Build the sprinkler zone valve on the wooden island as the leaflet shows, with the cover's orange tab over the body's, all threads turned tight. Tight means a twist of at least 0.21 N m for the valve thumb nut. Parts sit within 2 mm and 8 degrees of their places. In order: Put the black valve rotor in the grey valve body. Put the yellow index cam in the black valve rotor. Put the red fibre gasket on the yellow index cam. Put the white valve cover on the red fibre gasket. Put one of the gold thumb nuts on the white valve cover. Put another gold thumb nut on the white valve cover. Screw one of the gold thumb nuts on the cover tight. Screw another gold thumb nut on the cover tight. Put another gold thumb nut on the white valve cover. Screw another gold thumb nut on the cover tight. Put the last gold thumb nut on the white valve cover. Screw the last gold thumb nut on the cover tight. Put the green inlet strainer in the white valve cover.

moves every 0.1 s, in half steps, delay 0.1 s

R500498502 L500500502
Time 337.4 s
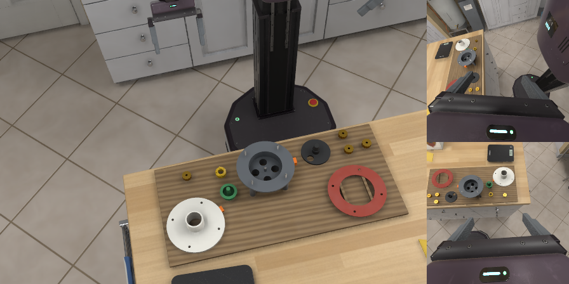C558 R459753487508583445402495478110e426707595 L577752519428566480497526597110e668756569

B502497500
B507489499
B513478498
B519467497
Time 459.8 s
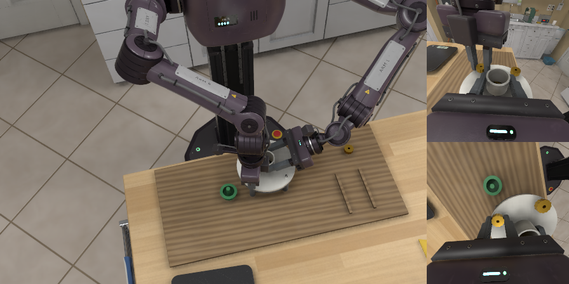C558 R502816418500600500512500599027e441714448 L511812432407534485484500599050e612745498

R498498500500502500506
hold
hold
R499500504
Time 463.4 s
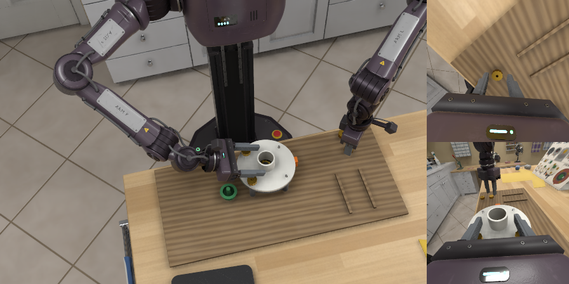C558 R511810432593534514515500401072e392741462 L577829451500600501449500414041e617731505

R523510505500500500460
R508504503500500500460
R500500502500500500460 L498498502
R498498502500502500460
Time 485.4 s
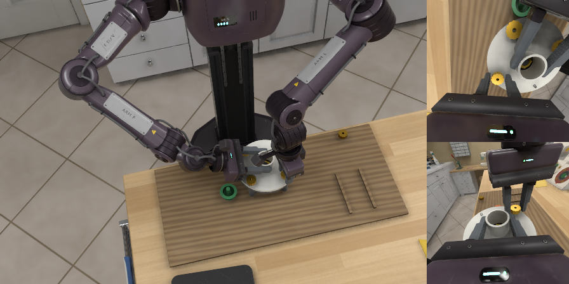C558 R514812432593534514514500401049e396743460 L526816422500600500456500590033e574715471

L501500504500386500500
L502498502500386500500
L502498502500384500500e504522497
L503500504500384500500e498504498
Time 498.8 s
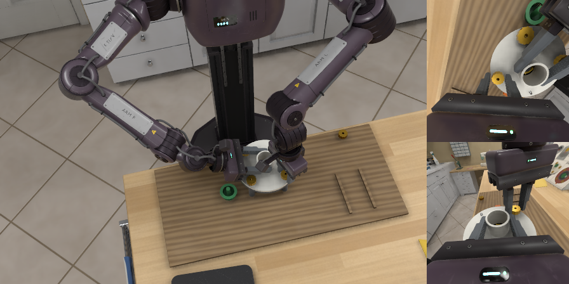C558 R515812432593534514514500401049e396743460 L527816422500600500437500578033e574716471

L500498502500384500500e503524495
L503500504500384500500
L500500502500384500500e502516498
L500500502500384500500e493504497
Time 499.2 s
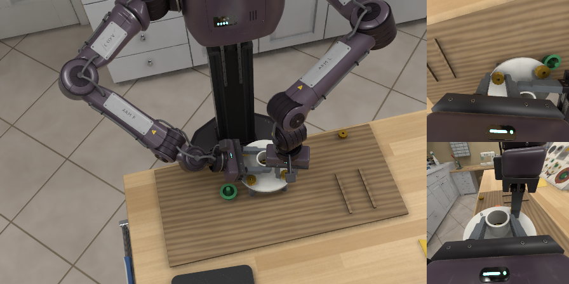C558 R515812432593534514514500401049e396743460 L527816422500600500400500500033e577721470

L500498502500384500500e490492497
L501498504500384500500
L503498504500386500500e493502497
L502498502500384500500e493502497
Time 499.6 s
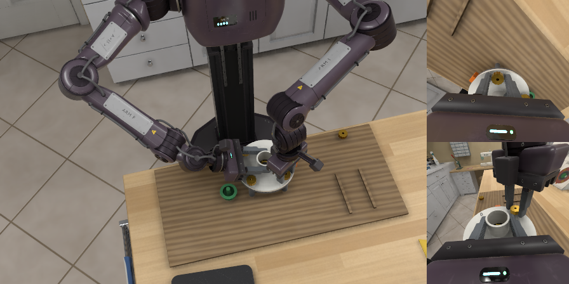C558 R515812432593534514514500401049e396743459 L526816421500600500438500422033e577722470

L500498502500384500500e493502497
L503500504500384500500e493502497
L503498504500384500500e498506498
L501498504500384500500e493504497
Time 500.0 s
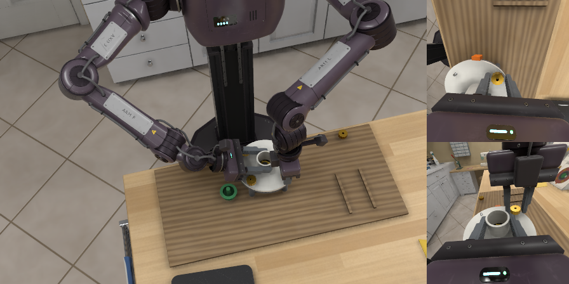C558 R515812432593534514514500401049e396743459 L527816421500600500533500406033e577722470

L500500502500384502500e493502497
L500498502500386502500e493502497
L503498504500384500500e498506498
L503498504500384500500e496500499
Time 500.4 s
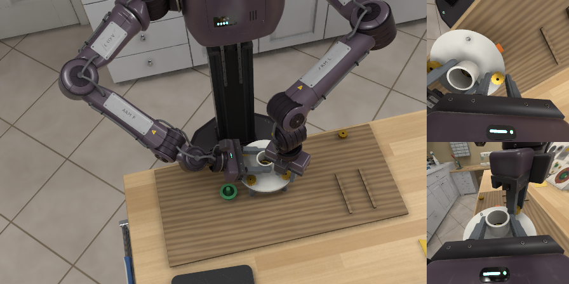C558 R515812432593534514514500401049e396743459 L526816421500600500590500457033e577722470

L502500502500392502500
L500498502500434502500
L503500504502478500500
hold
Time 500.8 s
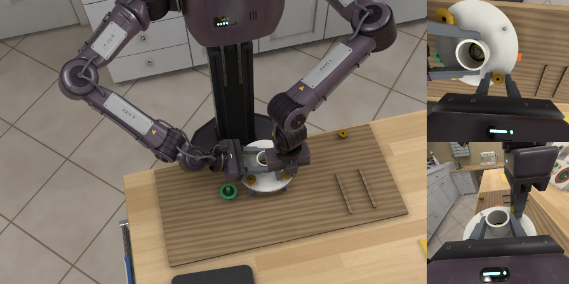C558 R515812432593534514514500401049e396743460 L526816421500600500598500519033e577724470

hold
L501498504498500500467
hold
hold
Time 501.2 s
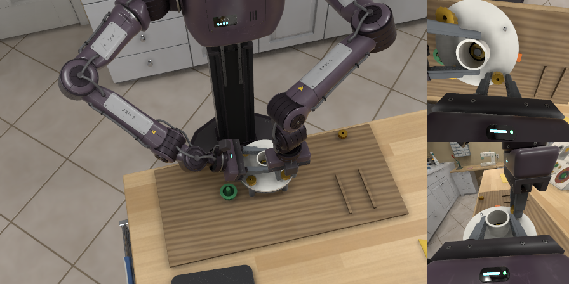C558 R515812432593534514514500401049e396743460 L526816421500600500598500519033e577724470

hold
hold
hold
L502498502500510500500
L502498502500550500500e488486498
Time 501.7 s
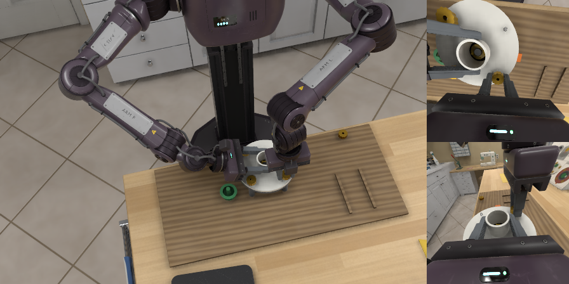C558 R515812432593534514514500401049e396743460 L526816421500600500598500518025e577723470

L502500502500592500500
L503500504500612500500
L503500504500616500500e484472500
L503500504500616500500
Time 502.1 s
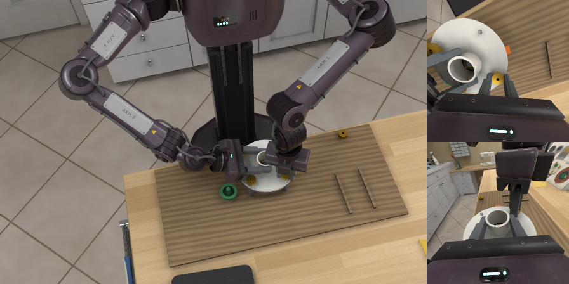C558 R515812432593534513514500401049e396743460 L526816421500600500592500460025e576719470

L503500504500614500500
L503500504500614500500e478472501
L503500504500616500500
L502500502498616500500
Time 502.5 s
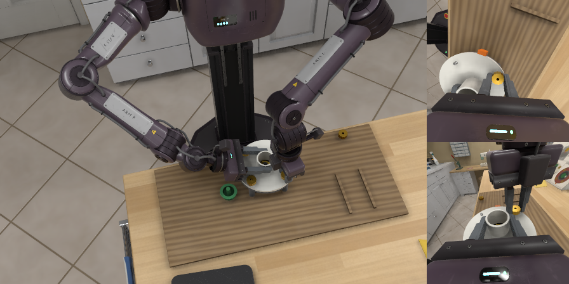C558 R515812432593534513514500401049e396743459 L526816421500600500516500401025e571711471

L502500502498614500500e488492500
L502500502498614500500e496502499
L502500502498616500500e497506496
L502500502498614500500e497506496
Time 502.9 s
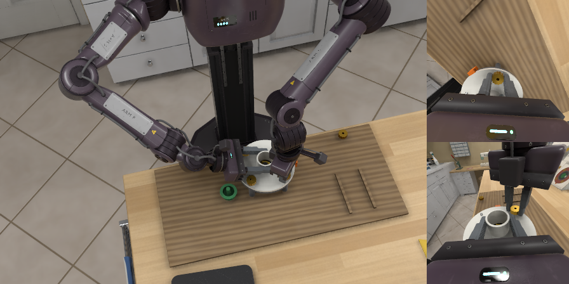C558 R515812432593534513514500401049e396743459 L526816421500600501442501419025e570709472

L502500502498614500500e498504498
L502500502498616500500e498502498
L502500502498616502500e500504498
L502500502498614502500e498504498
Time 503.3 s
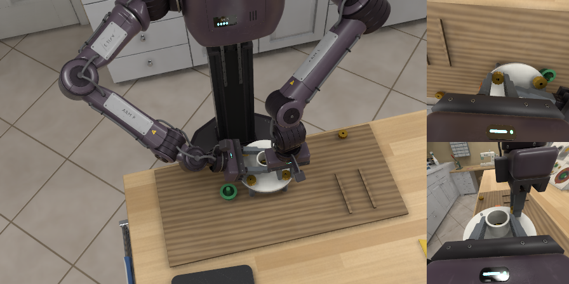C558 R515812432593534513514500401049e396743459 L526816421501600500400501505025e569709472

L502500502498614502500e500506498
L502500502500616500500e497506496
L502500502500610500500e497508496
L500500502500568500500
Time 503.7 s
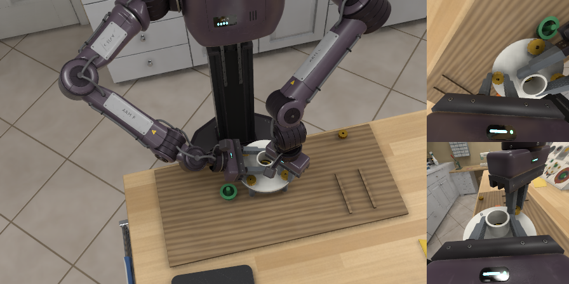C558 R515812432593534513514500401049e396743460 L526816421500600500440500580025e570709472

L501500504500524500500
hold
hold
L501500504500534502500e500504498
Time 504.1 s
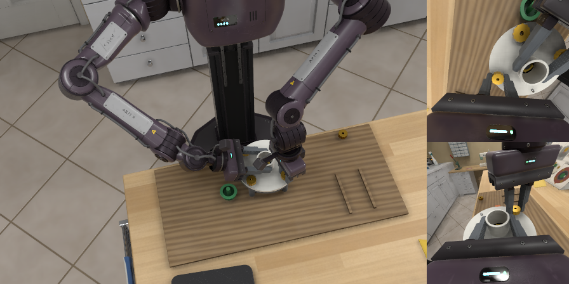C558 R515812432593534513513500401049e396744460 L526816421500600500456500590025e570709472

L501500504500566502500e499508496
L501500504500576500500e497506496
L501500504500576500500e495506497
L501500504500578500500e496502499
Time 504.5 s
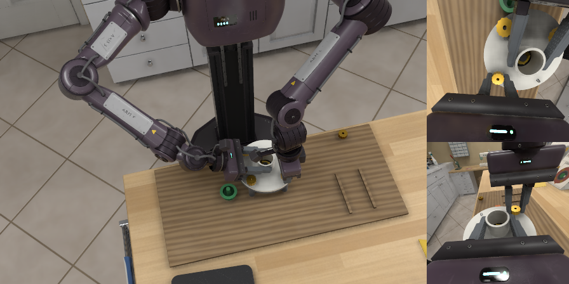C558 R515812432593534513513500401049e396743460 L526816421500600500492500600025e570709471

L501500504500578500500e498504498
L501500504500576500500
L503500504500570500500
L503500504500544500500
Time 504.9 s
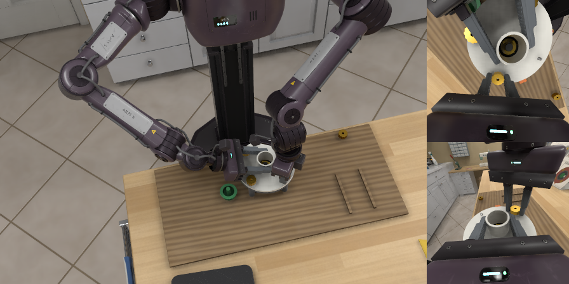C558 R515812432593534513513500401049e396743460 L526816421500600500547500588028e570709472

hold
L500498502500502500500
hold
L502498502500502500500
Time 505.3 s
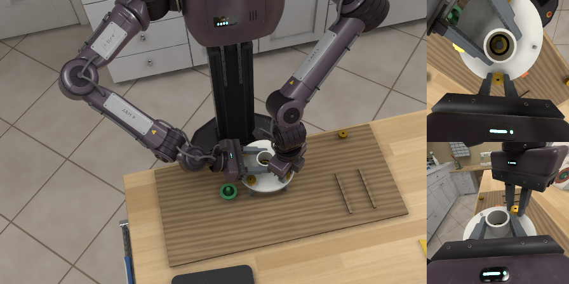C558 R515812432593534514514500401049e396743460 L526816421500600500564500577026e568708472

L502498502500520500500
L502498502500534500500
L501498504500528500500
hold
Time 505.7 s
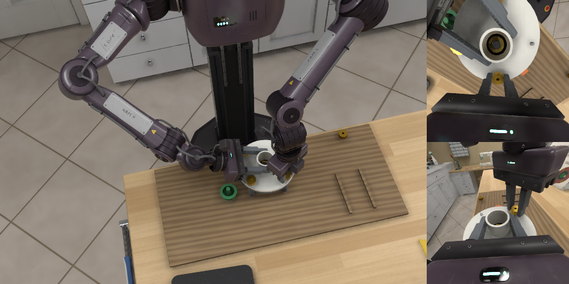C558 R515812432593534513513500401049e396743460 L527816421500600500575500567026e567706472

hold
L501498506500504500510
L501498506500504500507
hold
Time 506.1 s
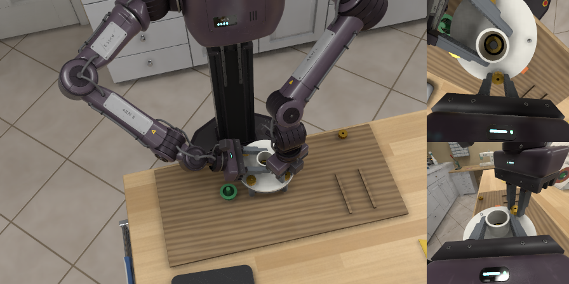C558 R515812432593534513513500401049e396743460 L526816421500600500577500564031e567706472

hold
L502496502
L502486502
L505472503500498500507
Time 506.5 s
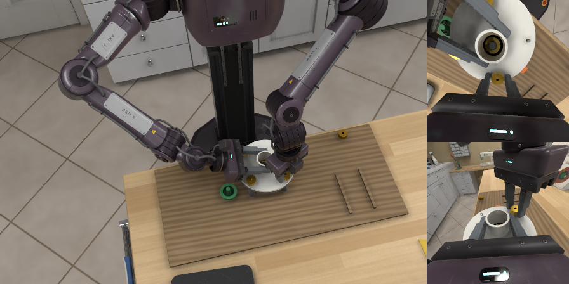C558 R515812432593534513514500401049e396743460 L526816421500600500577499563033e567706472

L514460514500490502500
L528456526500476502500
L547480542500450500500
L556508552500424500500
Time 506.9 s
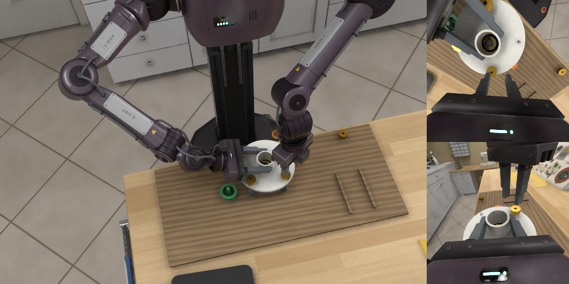C558 R514812432593534513514500401049e396743460 L531808425500600500567500574040e572701476

L558518554500412500500
L556518548500410500500
L549516545500408500500
L545516544502408500500
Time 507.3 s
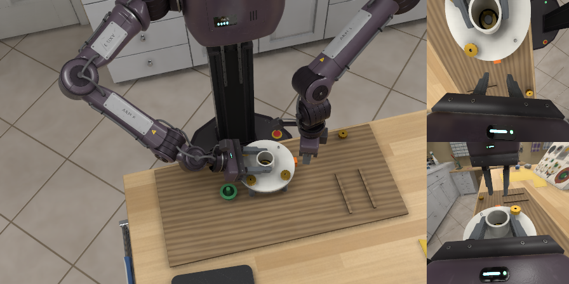C558 R514812432593534513514500401049e396743460 L543812436500600500506500600040e588705482

L545514542500408500500e544522526
L545514542500406500500e543520530
L545516542500406500500e543524532
L545516542500408500500
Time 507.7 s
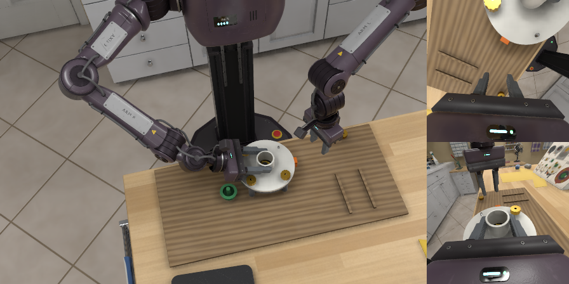C558 R514812432593534513514500401049e396743460 L553815445500600500438500579040e600710489

L547514544500408500500
L549516545502408500500
L552518549502408500500
L554520549500412500500e538522555
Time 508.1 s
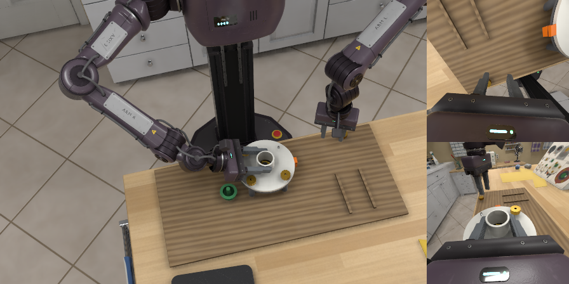C558 R515812432593534513514500401049e396743460 L564819454500600500402500519040e611717499

L549528547500426500500e536532555
L542534540500442500500e529544546
L526534526500468498500
L510528511
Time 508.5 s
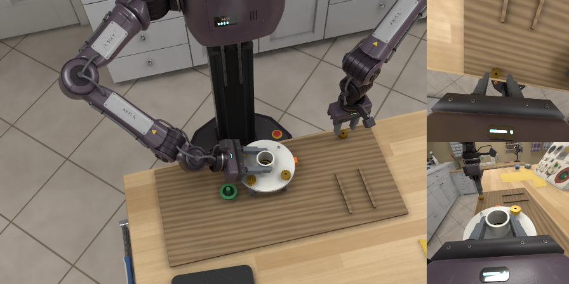C558 R515812432593534513514500401049e396743460 L574827464500600500406500467040e620726513

L500516502500500500500
hold
hold
hold
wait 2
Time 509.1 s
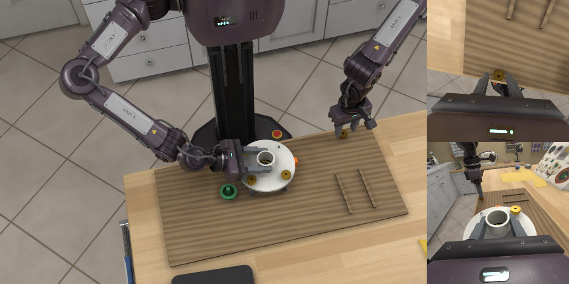C558 R515812432593534514514500401049e396743460 L574829464500600500406500466040e620727512

L496498501
hold
hold
hold
L497504505
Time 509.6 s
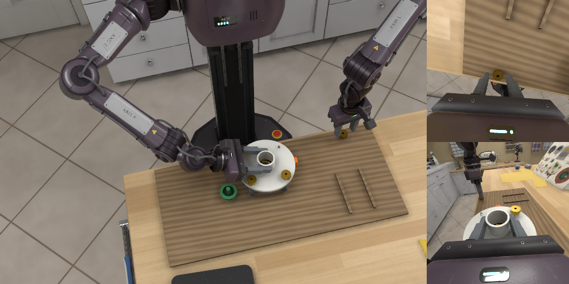C558 R515812432593534514514500401049e396743459 L574829464500600500406500467040e619727512

L495510505
L495518505e499516492
L497524505e499522492
L497520505e497518490
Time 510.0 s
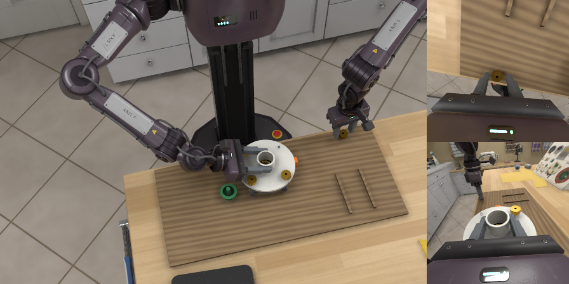C558 R515812432593534514514500401049e396743459 L573832464500600500406500467040e619728511

L498514502
hold
L500502502
L498500502500500500460
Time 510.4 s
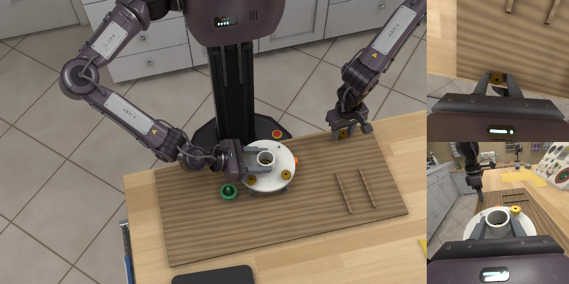C558 R515812432593534514514500401049e396743460 L573835465500600500406500467040e619731511

hold
hold
hold
hold
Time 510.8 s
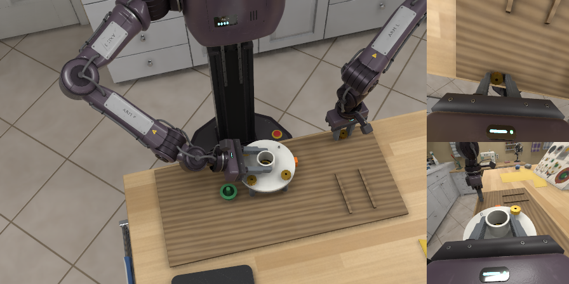C558 R515812432593534514514500401049e396743460 L573835465500600500406500467026e619731510

hold
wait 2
L498484502
L496468501500496500500
L479454495500478500500
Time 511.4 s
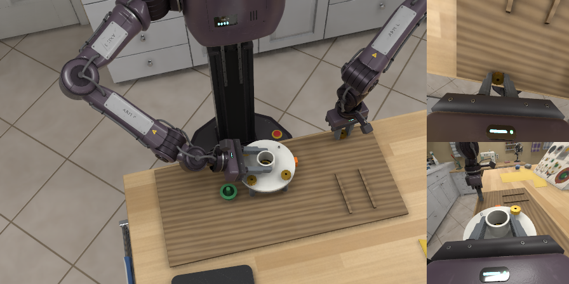C558 R515812432593534514514500401049e396743460 L573834465500600500406500467025e619731511

L460448486500456500500
L444456480500432500500
L438468479500414500500e470486444
L441474480502408500500
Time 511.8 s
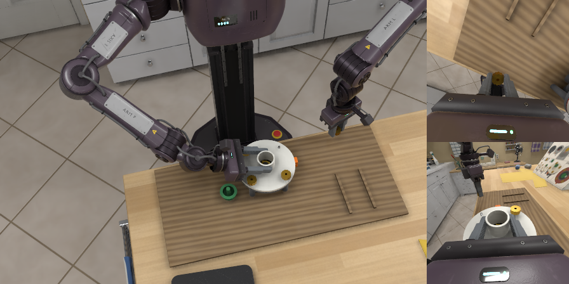C558 R515812432593534514514500401049e396743459 L565824461500600500422500438025e617728506

L444476480500406500500e466484448
L449478485500406500500e467482454
L451476485500406502500e464472459
L451478485500406502500e460474459
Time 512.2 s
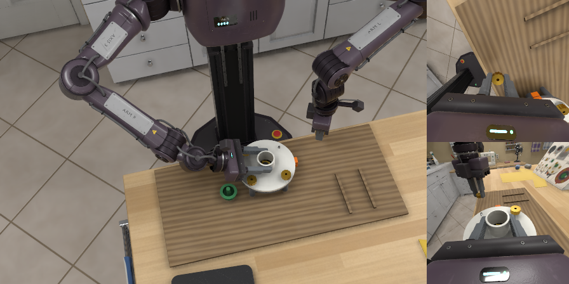C558 R515812432593534514514500401049e396743459 L553819457500600500482500402025e610724495

L451478483500406500500e460474461
L451478483500404500500e460480463
L449478483500404500500e454474464
L447476482500406502500e453478467
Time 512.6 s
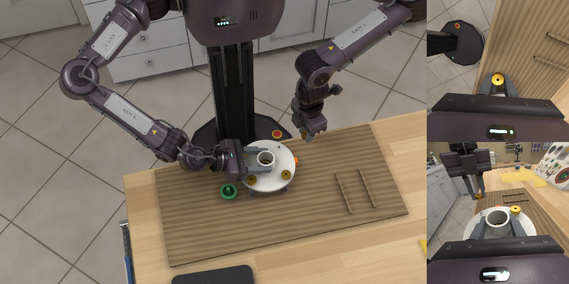C558 R515812432593534514514500401049e396743459 L542814452500600500552500415025e601718487

L444474480500408500500e449476467
L445476482500418500500e449480469
L449476483500432500500e458492474
L460480488500452502500
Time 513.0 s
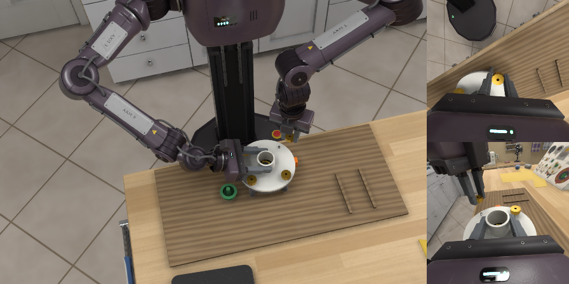C558 R515812432593534514514500401049e396743459 L530809448501600500595499468025e590713480

L473488492498470500500
L488494498498486500500
L498496500500496500500
hold
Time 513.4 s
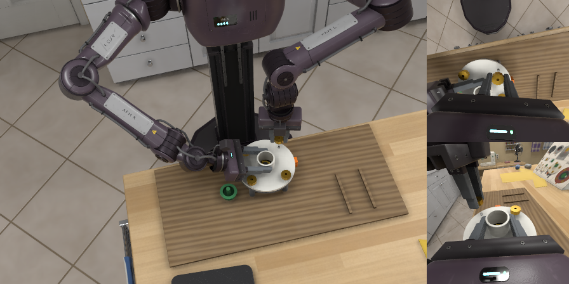C558 R515812432593534514514500401049e396743459 L523807445500600500600500493025e585713477

hold
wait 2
L503500504
hold
hold
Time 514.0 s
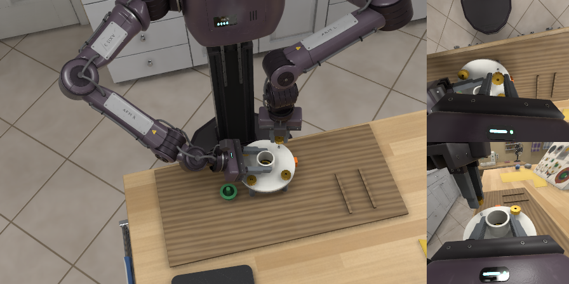C558 R515812432593534514514500401049e396743459 L523807445500600500600500493025e585713477

L501498504
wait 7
L500508502
L500520502
L503528504
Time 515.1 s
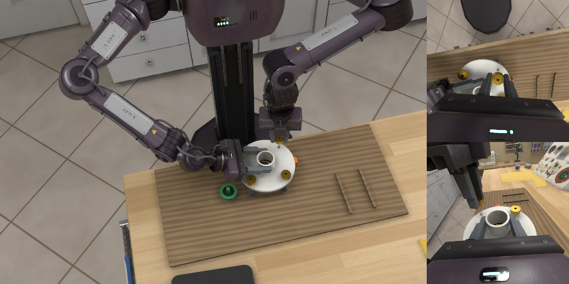C558 R515812432593534514514500401049e396743459 L523807445500600500600500493025e585714476

L503530504
L500524502
L500516502
L501510504
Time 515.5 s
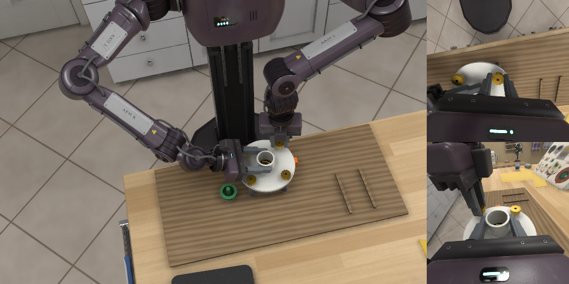C558 R515812432593534514514500401049e396743459 L523814445500600500600500493025e585717475

L501506504
L500502502
hold
hold
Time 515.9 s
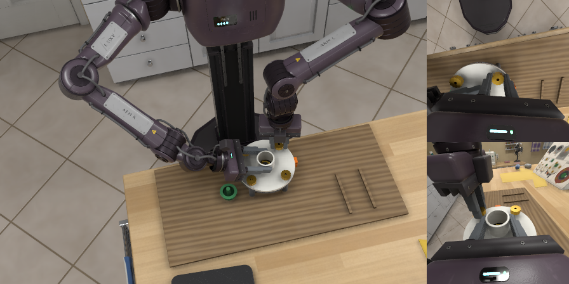C558 R515812432593534513514500401049e396743459 L523815445500600500600500493025e585718475

L502500502500548500500e492486499
L502502502500598500500
L500502502500614500500e488474502
L500502502500616500500
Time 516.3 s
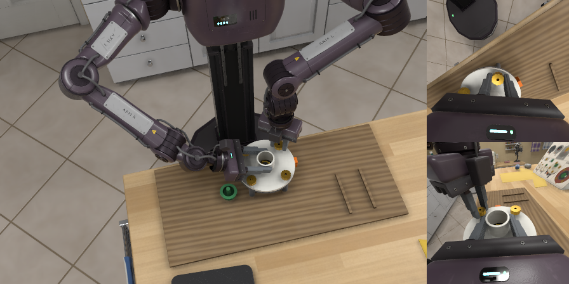C558 R515812432593534513514500401049e396743459 L523815445500600500585500448025e584715475

L500502502498618500500
L500502502498616500500e484472502
L500502502500616500500
L500502502500616500500
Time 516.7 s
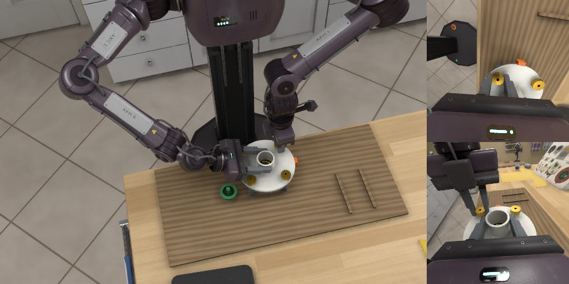C558 R515812432593534513514500401049e396743459 L523815445500600500512500401025e581709476

L500502502498616500500e480472503
L501502504498616500500
L501502504498616500500
L501500504498618500500e488492500
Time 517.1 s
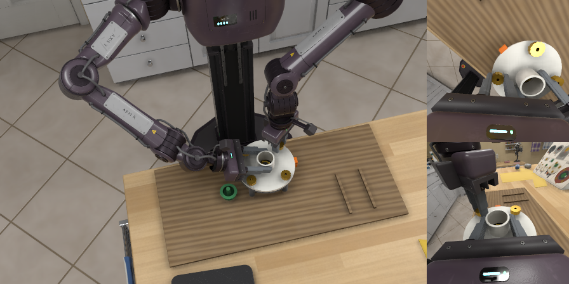C558 R515812432593534513514500401049e396743459 L523815445500600500430500428025e577703477

L501500504498618500500e496500499
L501500504498616500500e496502499
L501500504500616500500e498504498
L501500504500616500500
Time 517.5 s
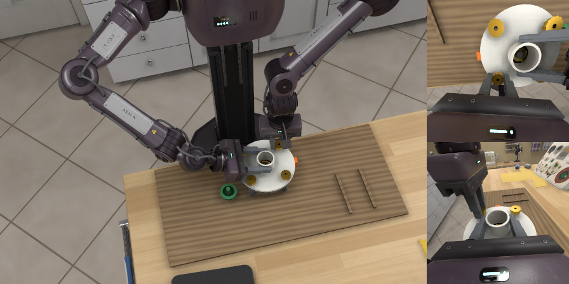C558 R515812432593534513514500401049e396743459 L523815445500600500401500510025e575701477

L501500504500616502500e500504498
L501500504500616500500e501508496
L501500504500616500500e499504496
L501500504500616502500e500504498
